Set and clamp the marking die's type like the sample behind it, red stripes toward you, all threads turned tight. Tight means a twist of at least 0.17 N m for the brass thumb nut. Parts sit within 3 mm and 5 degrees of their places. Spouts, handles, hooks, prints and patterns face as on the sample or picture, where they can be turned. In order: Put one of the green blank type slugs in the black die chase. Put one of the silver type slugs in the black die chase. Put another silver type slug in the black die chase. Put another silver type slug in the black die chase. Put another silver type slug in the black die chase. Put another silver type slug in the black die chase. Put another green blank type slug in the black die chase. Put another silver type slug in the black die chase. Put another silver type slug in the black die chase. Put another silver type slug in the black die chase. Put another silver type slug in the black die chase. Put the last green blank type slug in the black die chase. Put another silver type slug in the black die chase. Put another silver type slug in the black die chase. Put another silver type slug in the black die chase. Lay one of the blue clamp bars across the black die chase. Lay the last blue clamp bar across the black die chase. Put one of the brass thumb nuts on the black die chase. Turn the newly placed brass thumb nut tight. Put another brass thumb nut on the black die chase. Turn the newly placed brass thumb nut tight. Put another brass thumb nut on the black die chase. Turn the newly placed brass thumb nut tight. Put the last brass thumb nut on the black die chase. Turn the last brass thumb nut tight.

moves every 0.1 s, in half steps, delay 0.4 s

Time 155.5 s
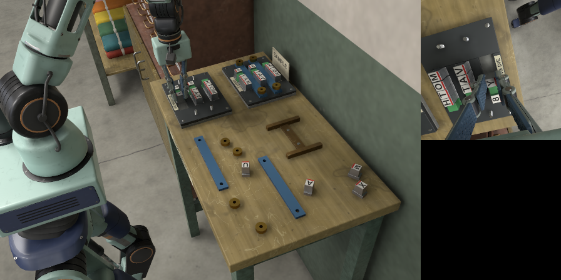C542 R460676500500600500406500467020e448540444

R500500500500500500510
hold
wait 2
R500494500
R500484500
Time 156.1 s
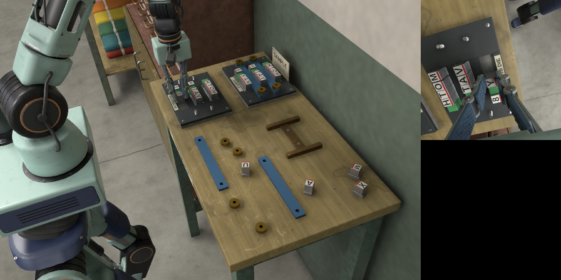C542 R460676500500600500406500467030e448540444

R503474497500502500500
R510468489500508500500
R522474474500520500500
R538488455500532500500
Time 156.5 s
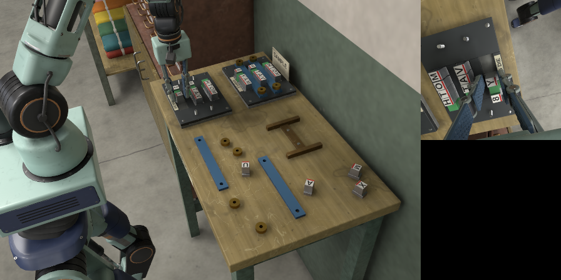C542 R460674500500600500406500467030e448539443

R554498437500544500500
R568500424500556500500
R572500418500560500500
R572500418498560500500
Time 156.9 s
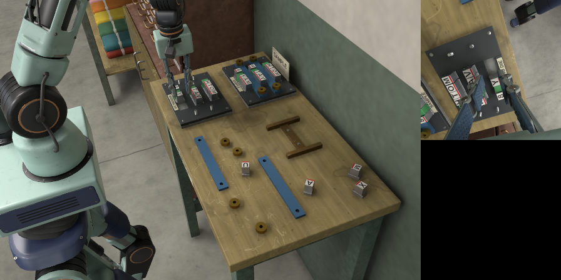C542 R465669494500600500402500480030e446535437

R572500416498560500500
R574500416500562500500
R574500416500562500500
R574500418498562500500
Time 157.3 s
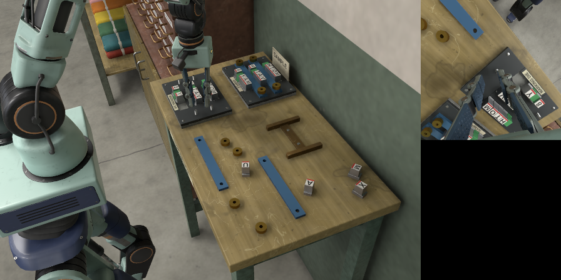C542 R480669477500600500403500524030e448533429

R574500418498560499500
R572500416498560499500
R572500416500560500500
R574502418500560500500
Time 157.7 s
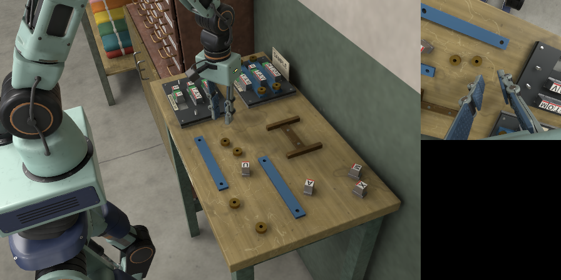C542 R494669460499600501421499561030e450533424

R574502416498562499500
R572500416498562499500
R572500418500560498500
R576502415500560500500
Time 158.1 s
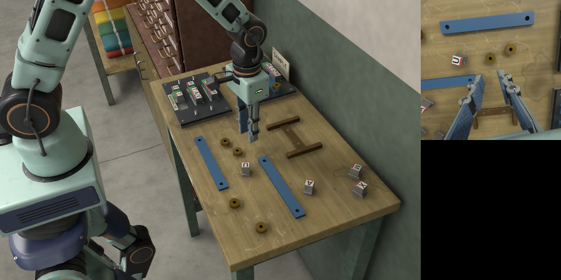C542 R513669439499600501463499593030e456536417

R571506421498558500500
R563514429498552499500
R548518445500540498500
R532516463500526498500
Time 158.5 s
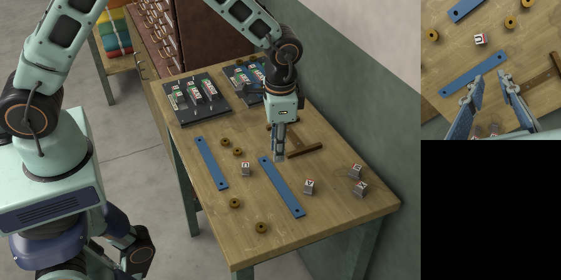C542 R526669423500600500503500600030e461539414

R518510481500514498500
hold
hold
hold
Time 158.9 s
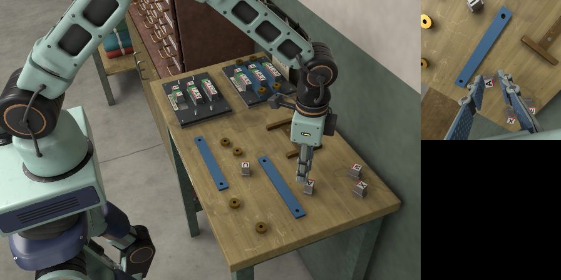C542 R539673407500600500539500592030e471548410

hold
R500508500
R500516498
R500520498
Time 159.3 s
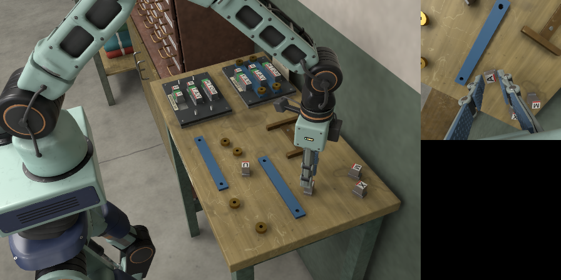C542 R540673407500600500541500591030e471549410

R500520500
R500516500
R500510500
hold
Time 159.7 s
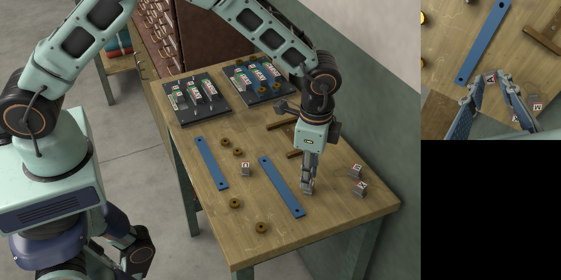C542 R540675407500600500541500591030e472549410

R500502500
hold
hold
R500500500500500500485
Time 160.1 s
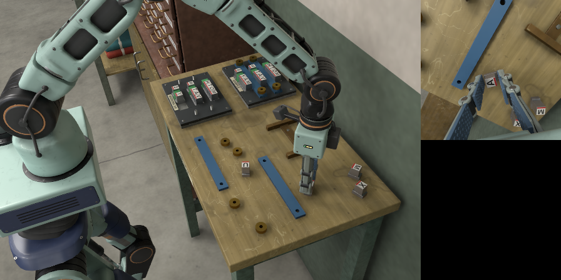C542 R540678407500600500541500591030e473551410

hold
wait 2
R500498500
R500488500
R500472500
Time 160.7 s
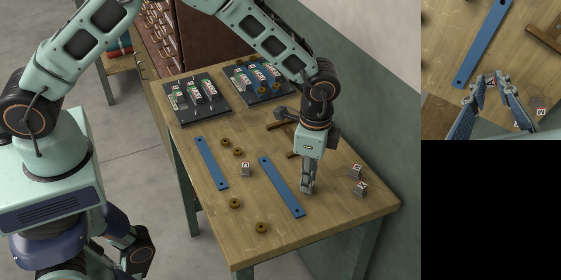C542 R540678407500600500541500591020e473551410

R495452505500496500500
R489438513500490500500
R474448529500478500500
R458470546500466502500
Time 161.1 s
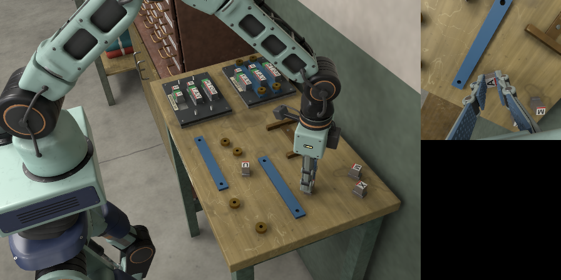C542 R540678407500600500541500591020e473551410

R444488563499452502500
R430496577498442500500e464468511
R426498582500438500500e461470510
R425498580502438501500
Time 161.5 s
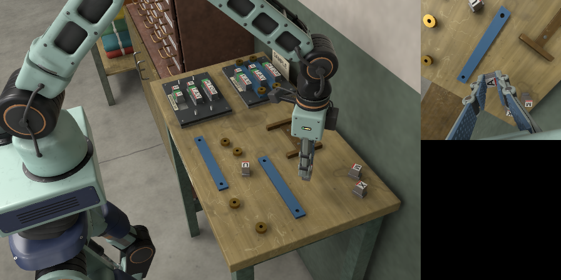C542 R536666411501600500530499595020e465542411

R426500582500436502500
R426500582500436502500
R425500580500438502500
R427500580502438501500
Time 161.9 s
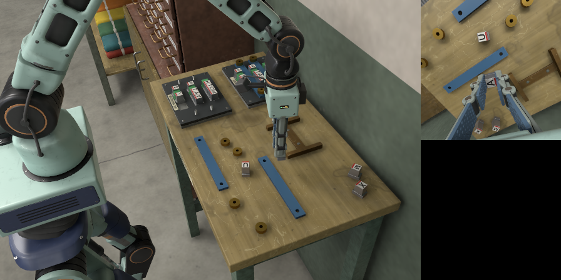C542 R523665426501600499492501600020e458537413

R426500582502436501500
R426500582500438500500
R426500582500438500500
R426500582500436502500
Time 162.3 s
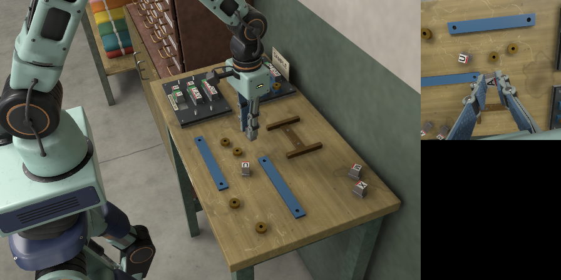C542 R505665446500600500441500581020e450532418

R425498580500438502500
R427500580502438501500
R427500580502438501500
R429500577500440502500
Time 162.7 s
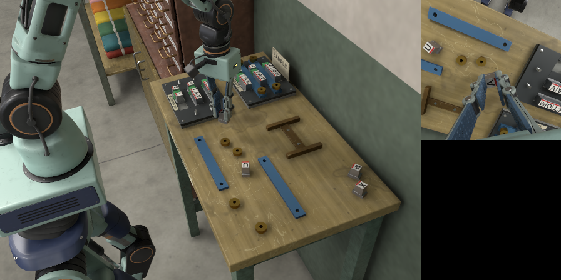C542 R489665465501600499410501544020e446531424

R437506569500446500500
R447514559502456500500
R466526537502472501500
R482534521502484501500
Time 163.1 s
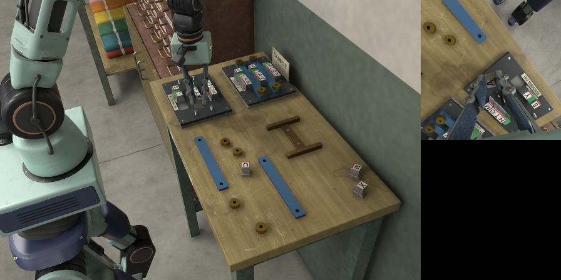C542 R474665480500600500400500504020e444531429

R494530510500492500500
R497520503500498500500
hold
R501502498
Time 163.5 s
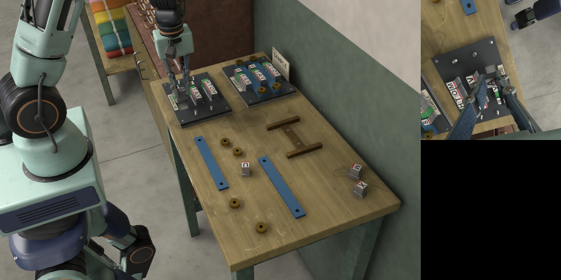C542 R463668493500600500404500471020e445534436

hold
hold
R499502502500498500500
R497506505
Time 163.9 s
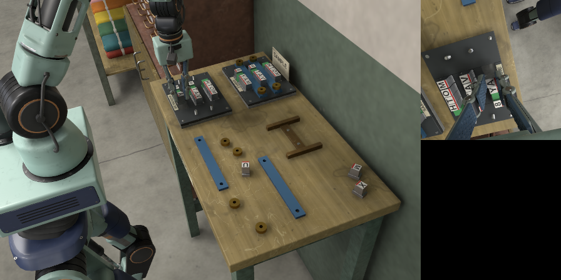C542 R462673494500600500405500468020e447537439

R499508504
R500510502
R498510500
R499508502
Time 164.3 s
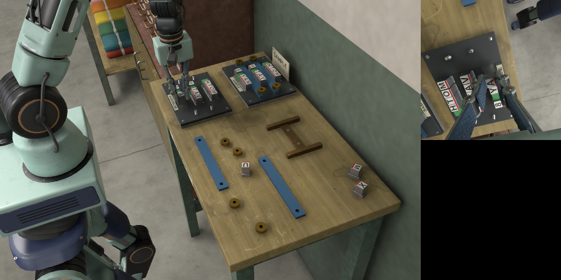C542 R462673494500600500406500467020e447537439

R499506502
R500504502
hold
hold
